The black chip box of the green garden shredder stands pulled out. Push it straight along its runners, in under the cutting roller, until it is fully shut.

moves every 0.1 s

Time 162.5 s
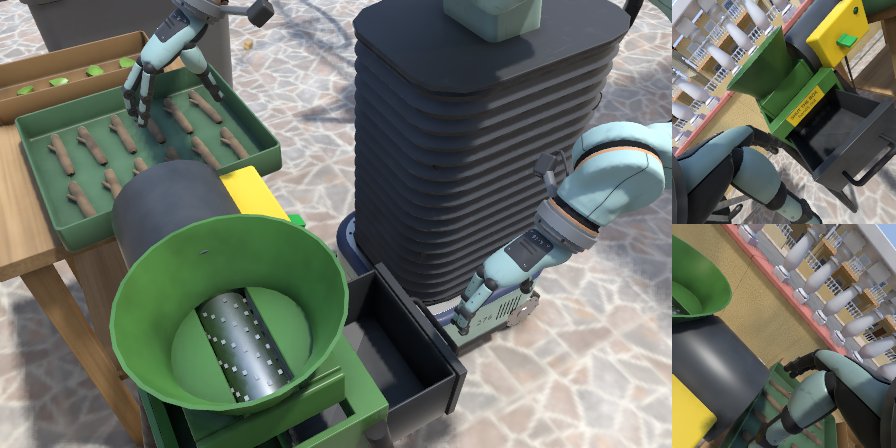C547 R451600393500600500412500453081t513490603i518589604m503590605e451534474 L545634342500600500588500547081t513510603i518411604m503411605e633588380

R500498501 L500498501
L501499504499500501500
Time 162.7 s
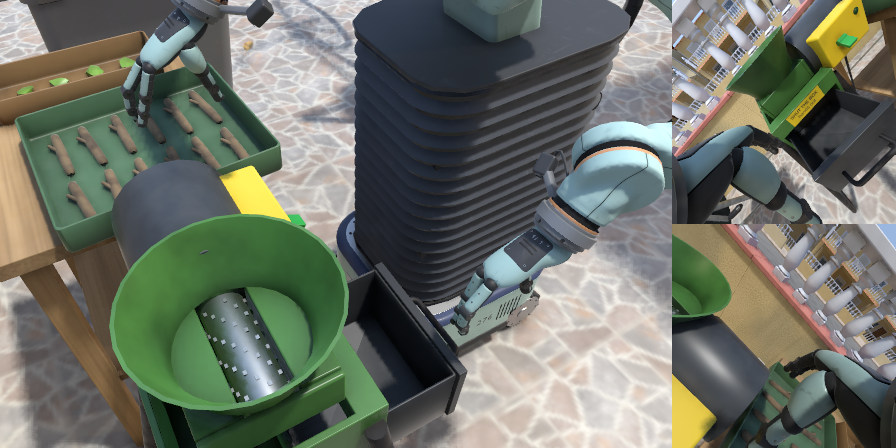C547 R451600393500600500412500453081t513490603i518589604m503590605e451534474 L545634342500600500588500547081t513510603i518411604m503411605e633588380

L504501509498500503500
R501499502 L506506516497500507500
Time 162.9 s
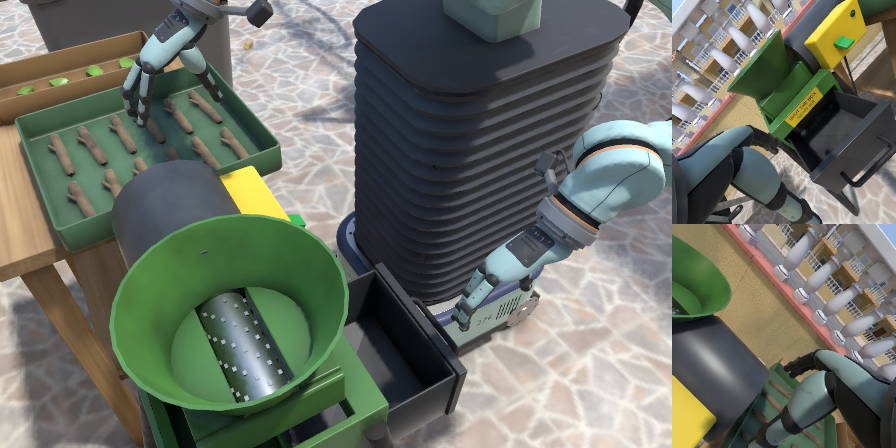C547 R451600393500600500412500453081t513490603i518589604m503590605e451534474 L545635344497600498588504547081t513510603i518411604m503411605e634589383

L507511522495500510500
L507519525493500512500
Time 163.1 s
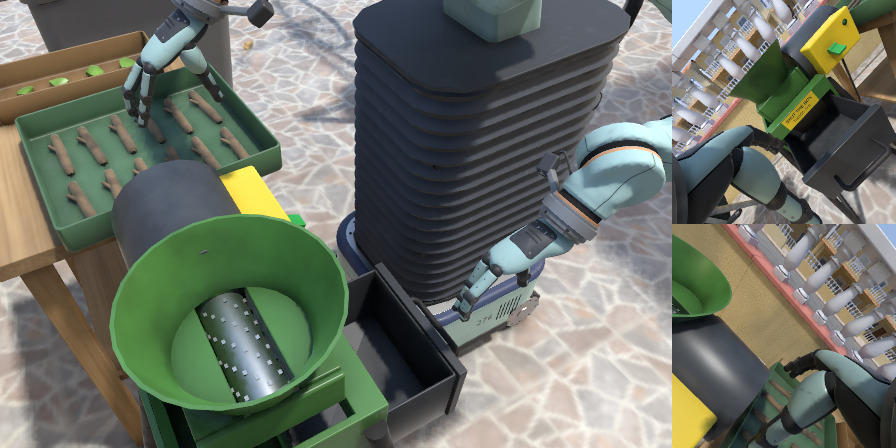C547 R451600393500600500412500453081t513490603i518589604m503590605e451534474 L547639349488599494587513547081t513510603i518411604m503410605e637592393

L507526526492500514500
L506531525492500516500
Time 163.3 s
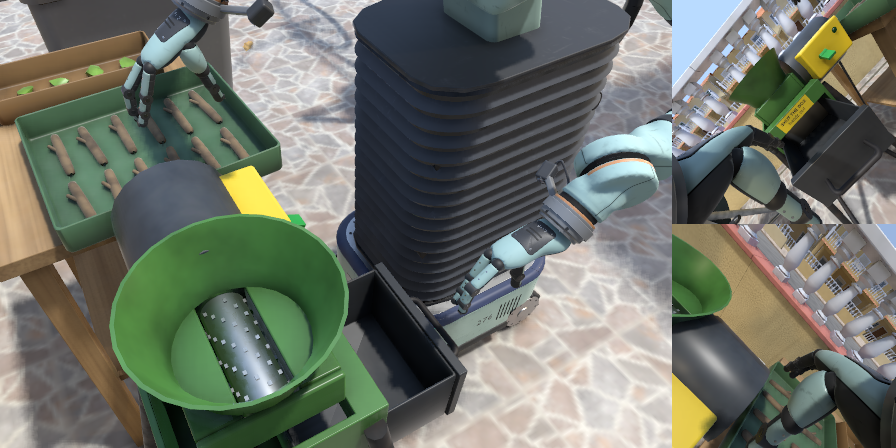C547 R451600393500600500412500453081t513490603i518589604m503590605e451534474 L548645354477597488585526546081t513510603i518411604m503410605e638596406

L504534524491500516500
L501536521491500516500
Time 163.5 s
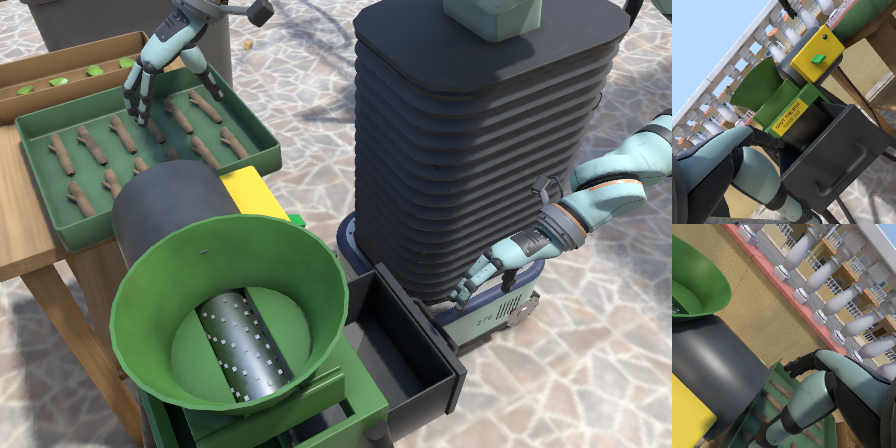C547 R451600393500600500412500453081t513490603i518589604m503590605e451534474 L548653359466592481581539544081t513510603i518411604m503410605e639596413

L500537519491500517500
L498535515492500516500
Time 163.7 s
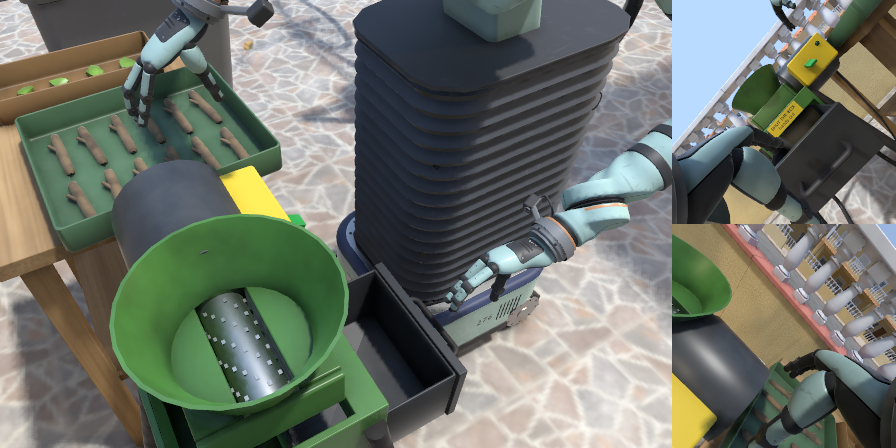C547 R451600393500600500412500453081t513490603i518589604m503590605e452534474 L547662363455586475576552541081t513510603i518411604m503410605e639595410

L496533512492499515500
L493528509493500513500
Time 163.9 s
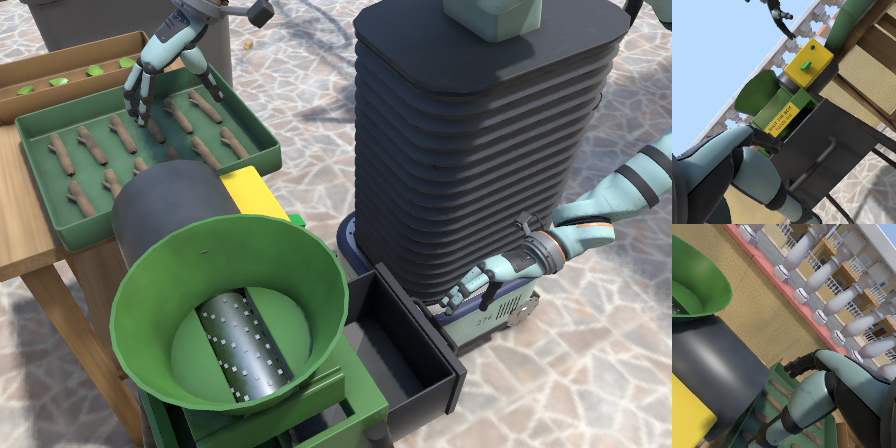C547 R451600393500600500412500453081t513490603i518589604m503590605e452534474 L546669365446579470569562537081t513510603i518411604m503410605e636598406

R500498502 L492523506495500510500
L492516503496500508500
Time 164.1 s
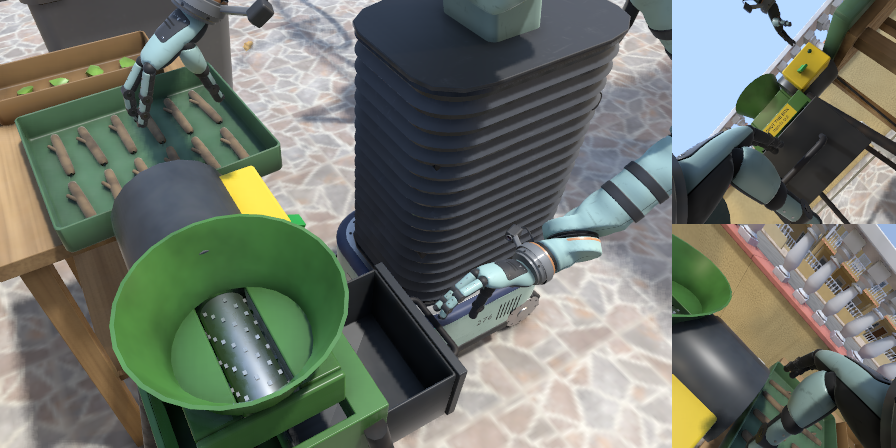C547 R451600393500600500412500453081t513490603i518589604m503590605e451534474 L544674366440573468565568535081t513510603i518411604m503410605e632603404

L494509501497500505500
L496504500499500502500
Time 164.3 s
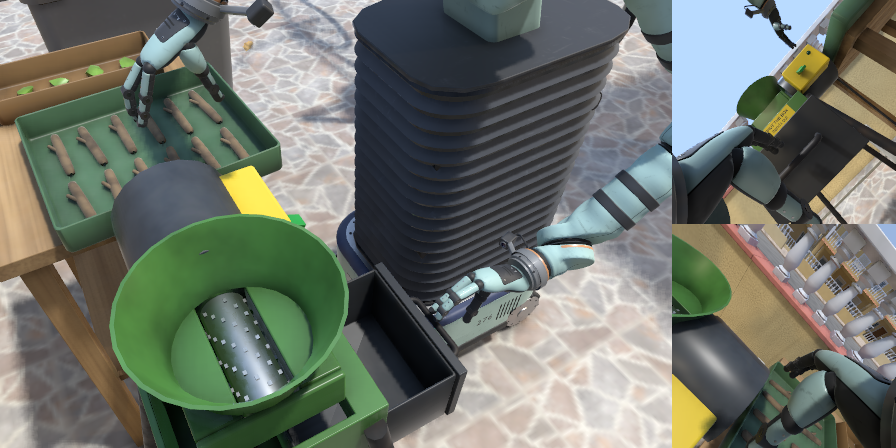C547 R451600393500600500412500453081t513490603i518589604m503590605e451534474 L543676366438571466563570533081t513510603i518411604m503410605e629605403

L498500500500500501500
hold
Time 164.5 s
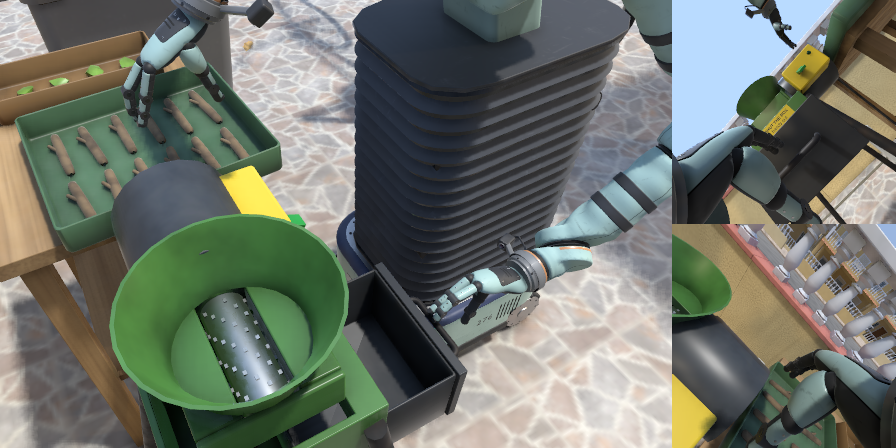C547 R451600393500600500412500453081t513490603i518589604m503590605e451534474 L542676366438571466562571534081t513510603i518411604m503410605e629606403

hold
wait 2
L501497501
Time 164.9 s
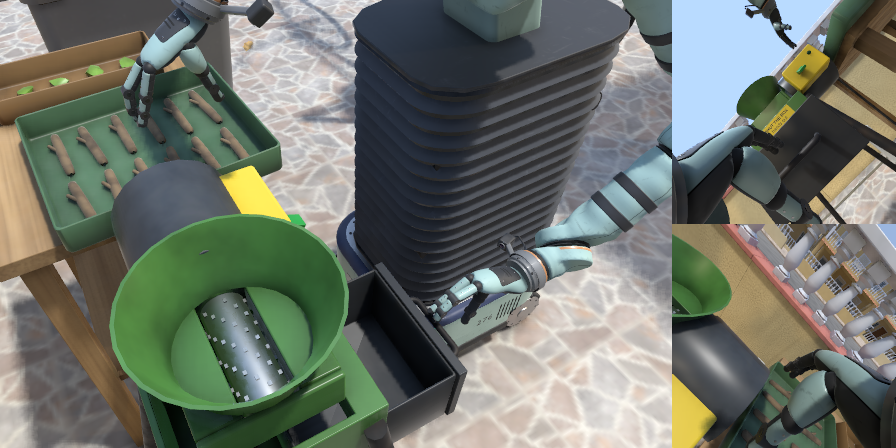C547 R451600393500600500412500453081t513490603i518589604m503590605e451534474 L542676366438571466562571534081t513510603i518411604m503410605e629606403

hold
hold
L500498500
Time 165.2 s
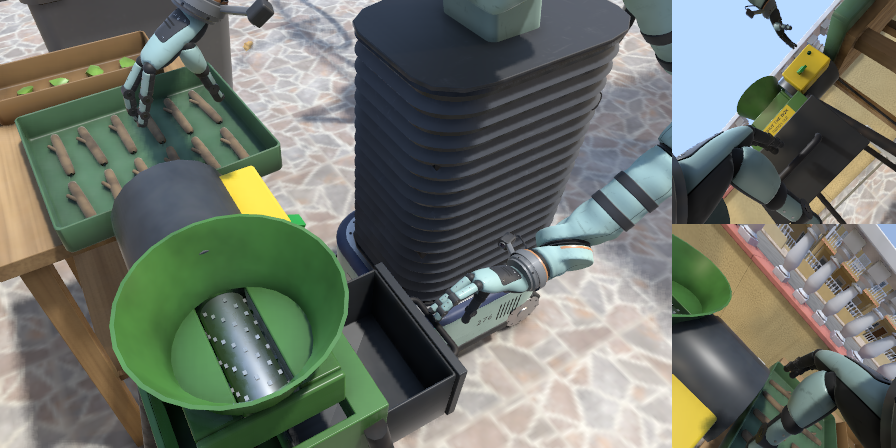C547 R451600393500600500412500453081t513490603i518589604m503590605e452534474 L542676366438571466562571534081t513510603i518411604m503410605e629606403

L496499498
L491499496
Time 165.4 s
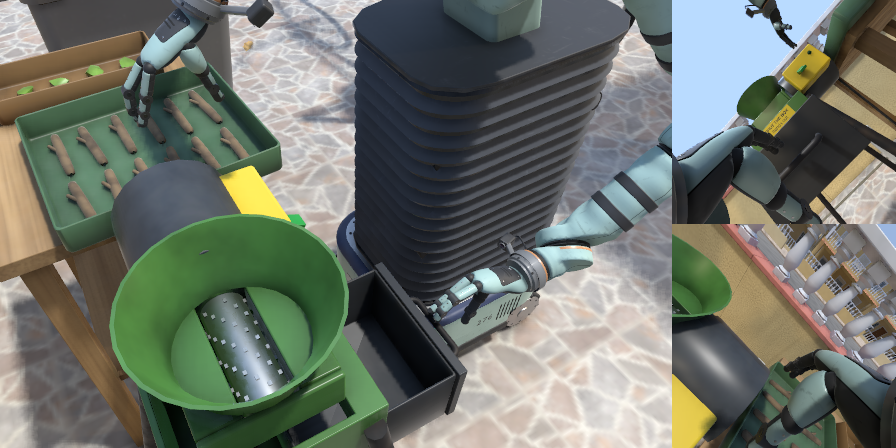C547 R451600393500600500412500453081t513490603i518589604m503590605e452534474 L542676365438571466562571534081t513510603i518411604m503410605e628606403

L488499494
L485499492
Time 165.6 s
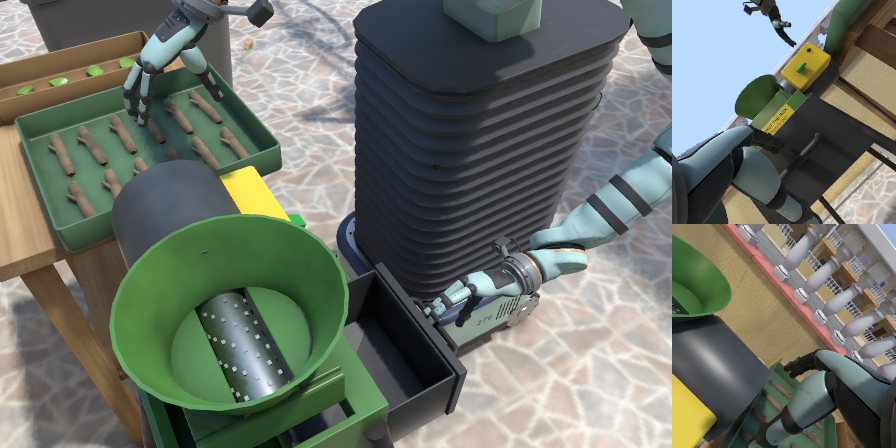C547 R451600393500600500412500453081t513490603i518589604m503590605e451534474 L539676364438571466562571534081t513510603i518411604m503410605e627607402

L480498490
L476498488
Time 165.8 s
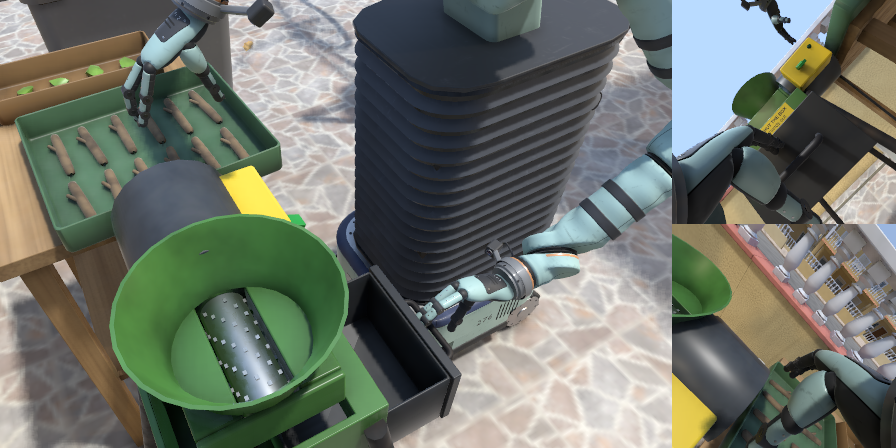C547 R451600393500600500412500453081t513490603i518589604m503590605e451534474 L535676361438570466562571534081t513510603i518412604m503412605e625609401

L472499486m500498500
L470499485
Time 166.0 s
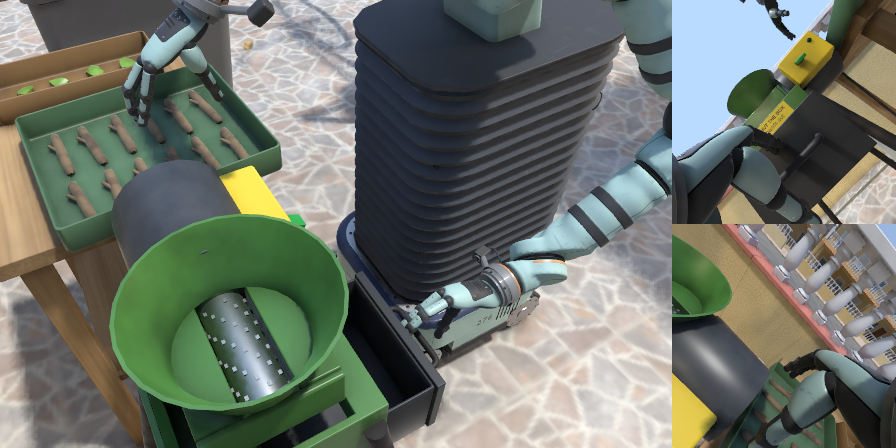C547 R451600393500600500412500453081t513490603i518589604m503590605e452534474 L529676358437570466562571534081t513510603i518411604m503412605e621612399

L471498485m500497500
L472498485
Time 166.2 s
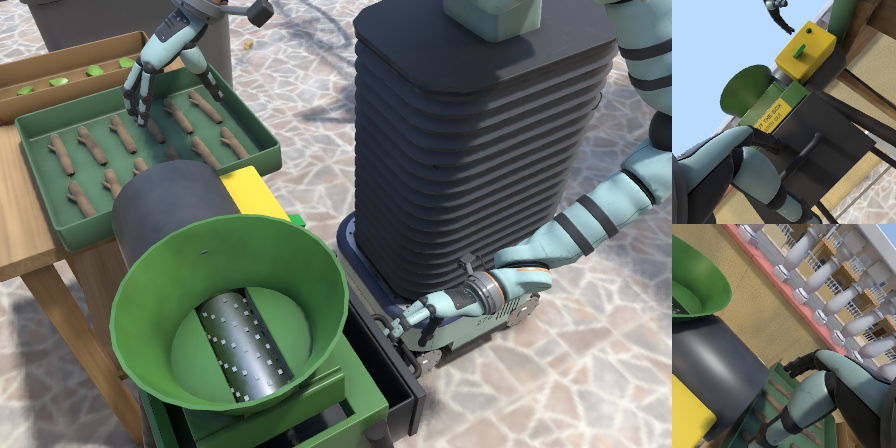C547 R451600393500600500412500453081t513490603i518589604m503590605e451534474 L523676355437570466562571534081t513510603i518411604m504412605e617615397

L476498488
L481498490i500499499m500496499
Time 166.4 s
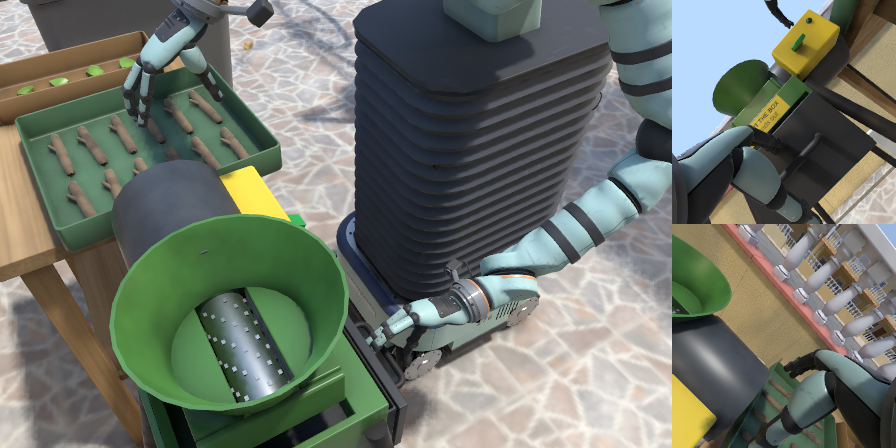C547 R451600393500600500412500453081t513490603i518589604m503590605e451534474 L517676352437570466562571534081t513510603i518411604m504412606e612617395

L485498493
L489498494
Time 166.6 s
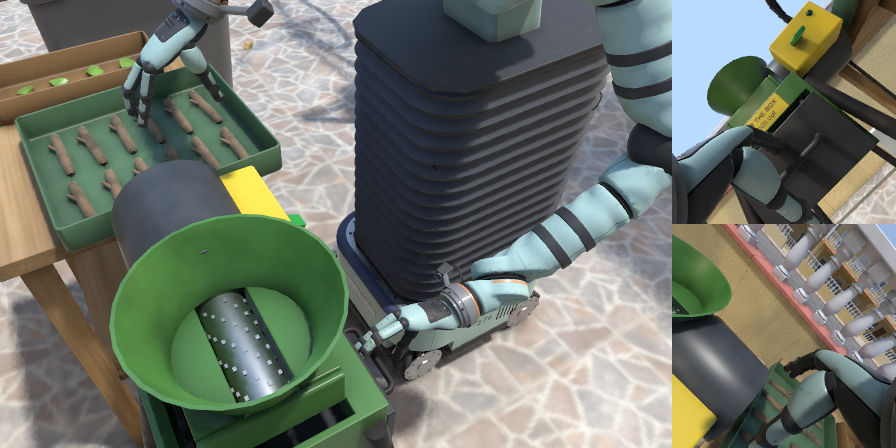C547 R451600393500600500412500453081t513490603i518589604m503590605e451534474 L514676350437570466562571534081t513510603i518412604m503412605e610618394

L491498496m500495499
L492498497i500500501
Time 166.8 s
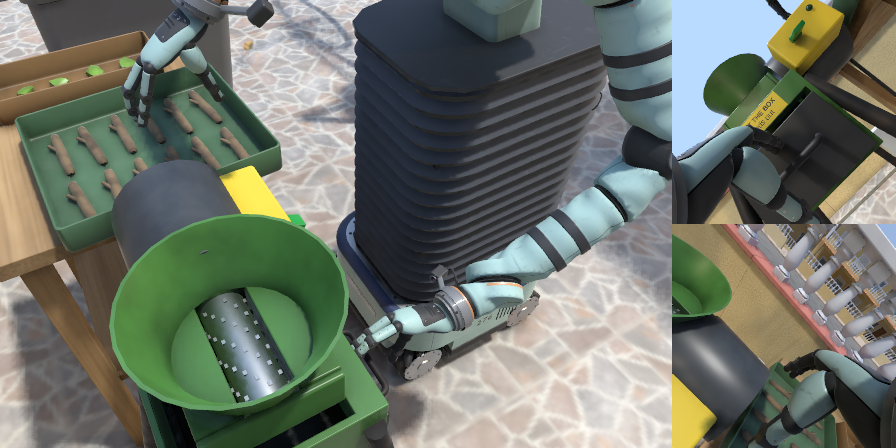C547 R451600393500600500412500453081t513490603i518589604m503590605e451534474 L512676349438571466562571534081t513510603i518412604m504412605e608619394

L495498498
hold
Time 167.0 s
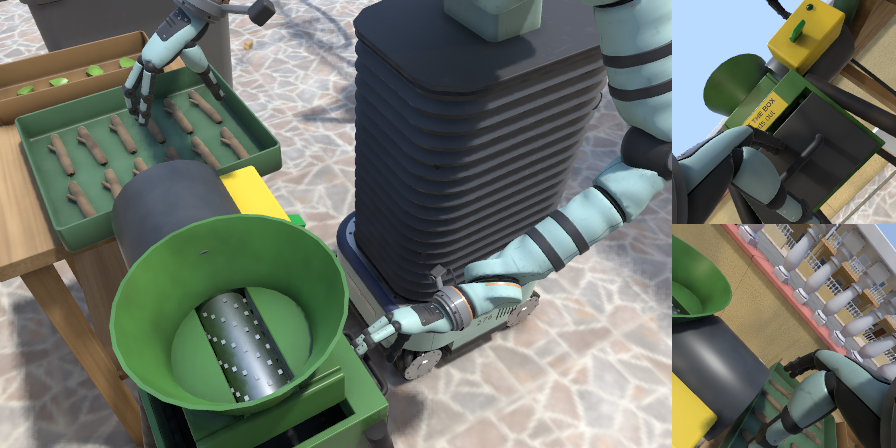C547 R451600393500600500412500453081t513490603i518589604m503590605e452534474 L512676349437570466562571534081t513510603i518414605m504413605e608619393

Li500496498m500493499
Lm500492499
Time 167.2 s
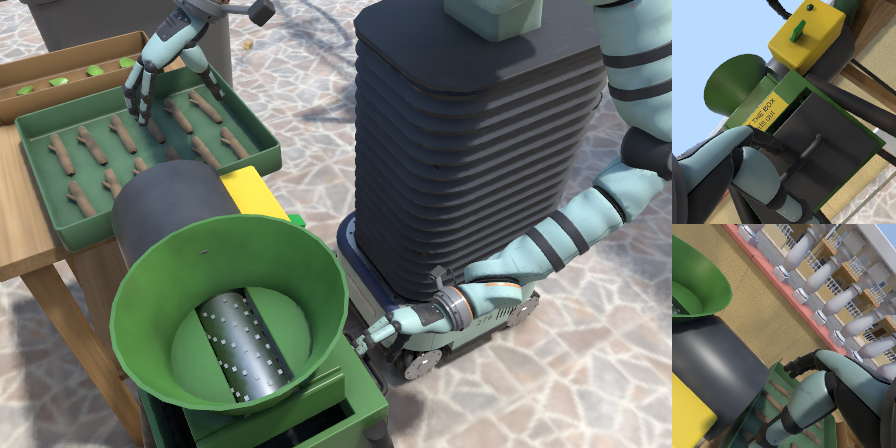C547 R451600393500600500412500453081t513490603i518589604m503590605e452534474 L511676349437570466561572533081t513510603i518414605m504413605e608619393

L498500499i500495498m500491499
L503499502i500496499m500490499
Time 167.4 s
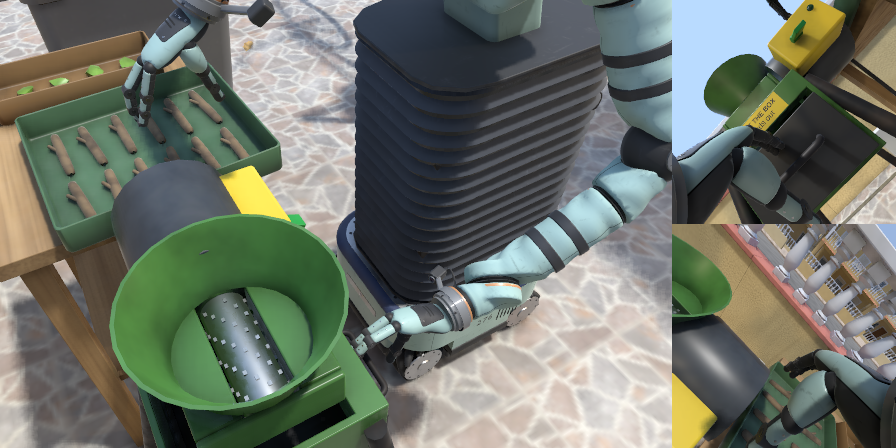C547 R451600393500600500412500453081t513490603i518589604m503590605e452535474 L512676349437570466561572533081t513511603i518413604m504413605e608619393

L511499506i500498500
L523496513i500499500
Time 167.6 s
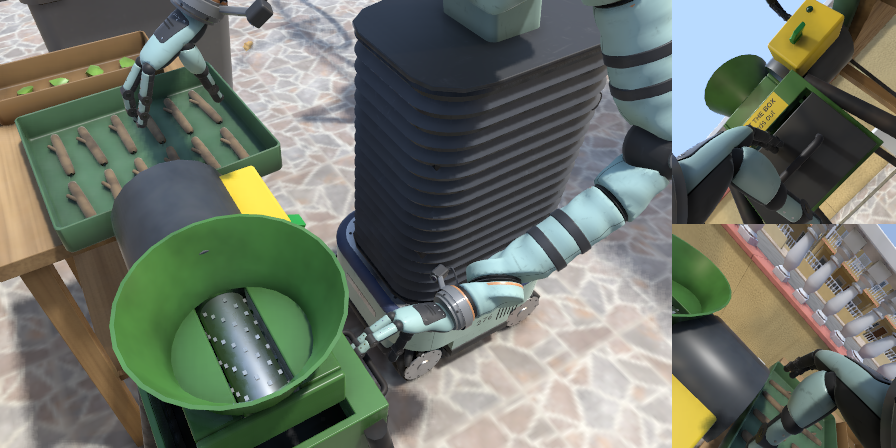C547 R451600393500600500412500453081t513490603i518589604m503590605e451534474 L513676350437570466562571534081t513511603i518410604m503406605e609618394

L533493518i500501501m500501500
L538489521m500505500
